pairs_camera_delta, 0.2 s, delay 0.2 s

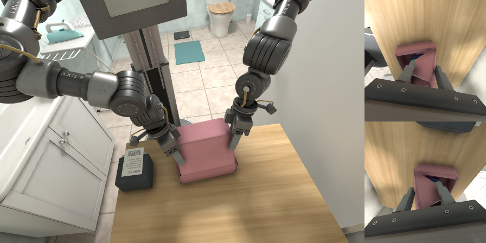R -18 115 581, 37 69 62, -41 -47 78, 56. L 169 64 578, -9 79 61, -16 59 -79, 51. Base. Camera 645, -12 -64 -76

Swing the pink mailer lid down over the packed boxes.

R: position x=-3 y=+26 z=+29 rotation rx=-7.2 ry=+1.1 rz=-3.3 grip=-1 | L: position x=+11 y=-10 z=+17 rotation rx=-6.9 ry=+1.0 rz=+2.1 grip=-1 | base forward=+0 left=+0 turn_left=+0.0
